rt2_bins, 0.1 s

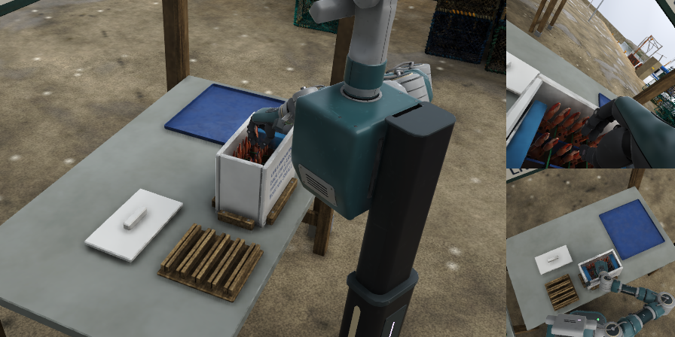R 455 -90 211, 20 3 -98, 94 28 20, 11, tips 15 34 125, 24 60 126, 7 60 126, -10 40 66, -22 39 59. Base. Camera -558 764 1063, 63 -52 -58, -61 -79 4

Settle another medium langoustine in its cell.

0 128 128 127 128 128 124 226 128 128 128 128 128 128 128 128 128 128 128 128 128 128 128 128 128 128
